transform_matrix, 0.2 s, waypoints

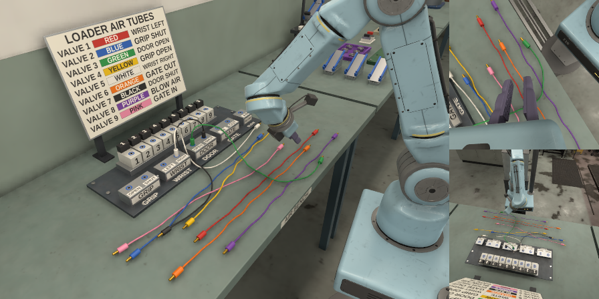R 380 -28 968, -30 -52 -80, -87 50 0, 19. Base. Camera 160 735 1472, 42 -71 -57, -87 -49 -3
matrix: -0.396 -0.868 -0.300 0.380 -0.694 0.497 -0.520 -0.028 0.601 0.002 -0.799 0.968; gripper: 0.019
base: 0.000 0.000 0.000

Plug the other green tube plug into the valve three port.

matrix: -0.281 -0.927 -0.250 0.358 -0.688 0.376 -0.621 -0.038 0.669 -0.002 -0.743 0.953
